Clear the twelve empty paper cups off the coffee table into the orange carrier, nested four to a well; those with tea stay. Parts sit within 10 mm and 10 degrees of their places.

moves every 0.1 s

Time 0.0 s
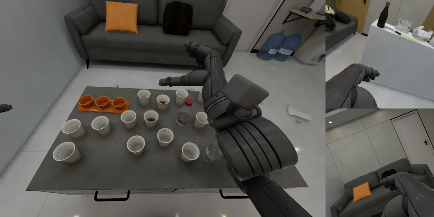C551 R512539321429528565552458574096t515488623i521606624m504606625r487607622l472604602e577602274 L412552285467556576592500540096t515512623i521394624m504394625r487393622l472396602e401483223

R500499499 L500499499
Re511492503
Re527479509
R501498499e538468512
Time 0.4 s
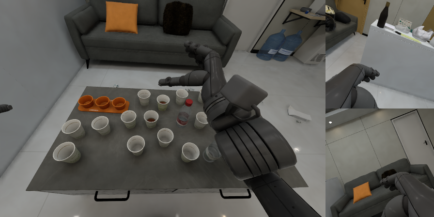C551 R512539321429527565552458574096t515488623i521606624m504606625r487607622l472604602e582598276 L412552285467556576592500540096t515512623i521394624m504394625r487393622l472396602e401483222

Re539463512
Re536460510
Re532460508
Re528459506
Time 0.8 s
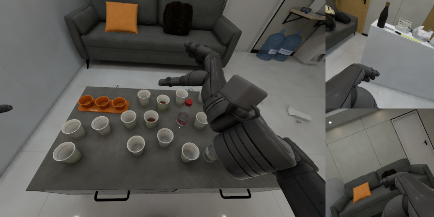C551 R512539321429527565552458574096t515488623i521606624m504606625r487607622l472604602e596583280 L412552285467556576592500540096t515512623i521394624m504394625r487393622l472396602e401483223

Re525459505
Re522459504
Re518459502
Re515460501
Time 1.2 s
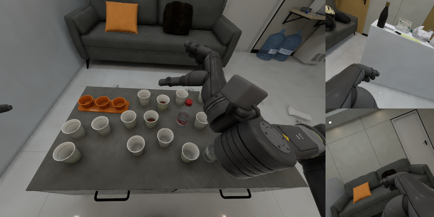C551 R512539321430527565552458574096t515488623i521606624m504606625r487607622l472604602e605566282 L412552285467556576592500540096t515512623i521394624m504394625r487393622l472396602e401483223

Re513460500
Re509469499
hold
hold
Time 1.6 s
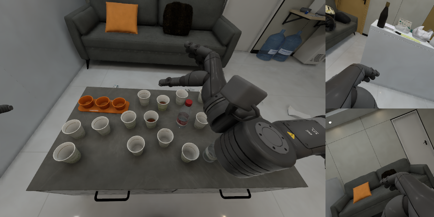C551 R512539321429528565552458574096t515488623i521606624m504606625r487607622l472604602e608554282 L412552285467556576592500540096t515512623i521394624m504394625r487393622l472396602e401483223

hold
hold
hold
R507506507499501500500t500504501i500497501m500496500r500496500l500497502
R515515516497502500500i500495501m500495500r500495500
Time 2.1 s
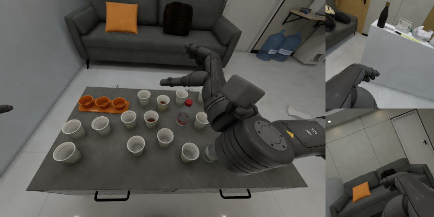C551 R514541323430528566553459574096t515490624i521604625m504604625r488604622l472603603e609555281 L412552285467556576592500540096t515512623i521394624m504394625r487393622l472396602e401483223

R524524525495504499500t500504501m500495500r500495500l500497502e520506482
R528528529493506499500t500505500i500495500m500495500r500495500l500496502e520504482
R530531532491507499500t500506501i500498500m500499500e517504483
R530532532490508499500t500517502i500492501m500496500e513504486
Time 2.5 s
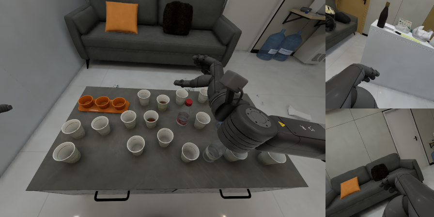C551 R524551334435535567557465574088t515496624i521598625m504599625r488599622l472599605e617556274 L412552285467556576592500540096t515512623i521394624m504394625r487393622l472396602e401483222

R530532532490508498500t500504500i500498500m500498500e508504490
R529532532489509498500t500510501i500494501m500496500e505503494
R529531533488510498500t500492499i500503500m500499500e502503498
R530531533488510498500m500501500e499502501
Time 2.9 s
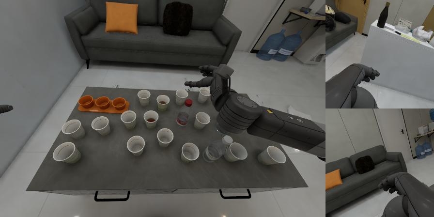C551 R536565348444547568566475571075t515505626i521594626m504596625r488598622l472598606e620558271 L412552285467556576592500540096t515512623i521394624m504394625r487393622l472396602e401483223

R530532533487510498500i500504499m500501500e497502504 L500499499
R530531534487511498500e494502506
R529530534487511498500e491503508
R530532533487510498500e490504510
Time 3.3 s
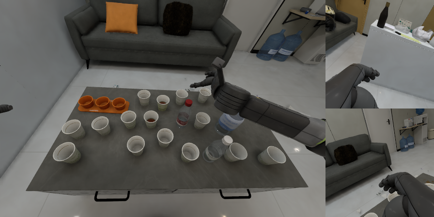C551 R550581364457562565576487564085t515497625i521598625m504597625r488598622l472598606e618559272 L412552285467556576592500540096t515512623i521394624m504394625r487393622l472396602e401483223

R529533533487510498500e488504512
R529532533488510498500
R529530533489509498500 L500498499
R530533532490509498500
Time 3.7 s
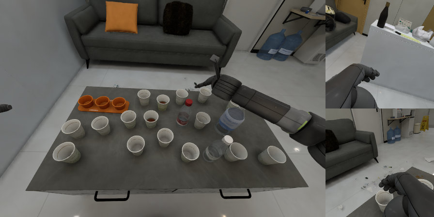C551 R561594375465573559583494556085t515497625i521598625m504597625r488598622l472598606e613560277 L412552285467556576592500540096t515512623i521394624m504394625r487393622l472396602e401483222

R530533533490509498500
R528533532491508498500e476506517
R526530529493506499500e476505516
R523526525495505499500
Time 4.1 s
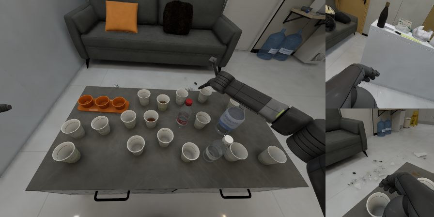C551 R573608388473581552588499547085t515497625i521598625m504597625r488598622l472598606e604562283 L412552285467556576592500540096t515512623i521394624m504394625r487393622l472396602e401483222

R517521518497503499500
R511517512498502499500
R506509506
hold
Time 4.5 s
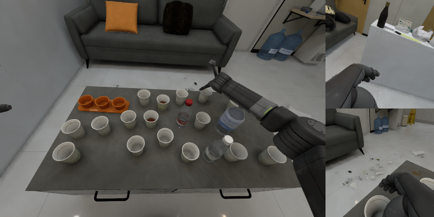C551 R579616394475583550590500544085t515497625i521598625m504597625r488598622l472598606e598565286 L412552285467556576592500540096t515512623i521394624m504394625r487393622l472396602e401483222

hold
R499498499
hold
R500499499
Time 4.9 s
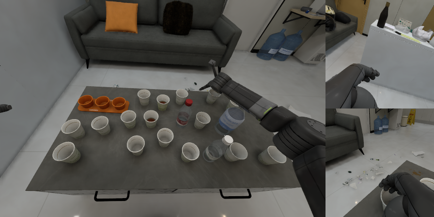C551 R579616394475583550590500544085t515497625i521598625m504597625r488598622l472598606e598565286 L412552285467556576592500540096t515512623i521394624m504394625r487393622l472396602e401483222

R506497499500504500500
R513495498500508500500
R518493497501512500500
R519493497501515500500
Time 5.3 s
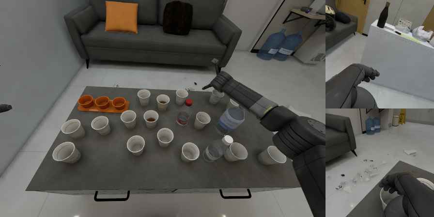C551 R585614394482583553594500533085t515497625i521598625m504597625r488598622l472598606e598565286 L412552285467556576592500540096t515512623i521394624m504394625r487393622l472396602e401483222

R518495497500515500500
R516497498500513500500
R515502498500510500500
R512505498500507500500
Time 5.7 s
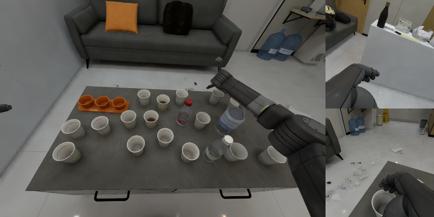C551 R591615394491583556599500517085t515497625i521598625m504597625r488598622l472598606e595565287 L412552285467556576592500540096t515512623i521394624m504394625r487393622l472396602e401483222

R507505498
hold
hold
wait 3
R500497498
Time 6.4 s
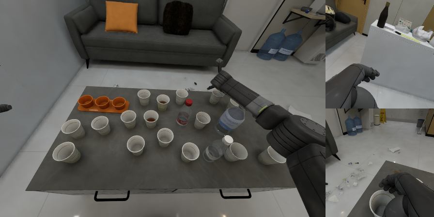C551 R593616393492583556599500515085t515497625i521598625m504597625r488598622l472598606e595566287 L412552285467556576592500540096t515512623i521394624m504394625r487393622l472396602e401483222

hold
hold
hold
R507495498498505500500
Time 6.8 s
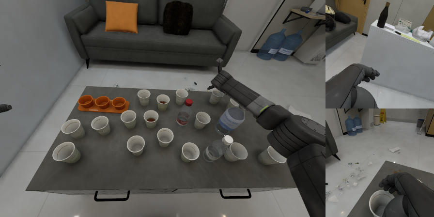C551 R593615393492583556599500515085t515497625i521598625m504597625r488598622l472598606e595565287 L412552285467556576592500540096t515512623i521394624m504394625r487393622l472396602e401483222

R514493498496508500500
R515496498496508500500
R511503498497506499500
R506504499
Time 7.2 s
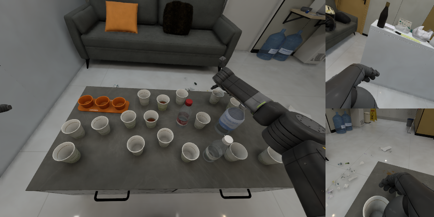C551 R599616393498586552600500504085t515497625i521598625m504597625r488598622l472598606e591564289 L412552285467556576592500540096t515512623i521394624m504394625r487393622l472396602e401483222

hold
R500498499500501500500
hold
R499498498500500500500
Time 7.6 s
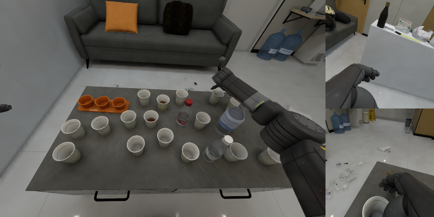C551 R599616393499586551600500503085t515497625i521598625m504597625r488598622l472598606e590565290 L412552285467556576592500540096t515512623i521394624m504394625r487393622l472396602e401483222

hold
hold
hold
R500505499e495500502
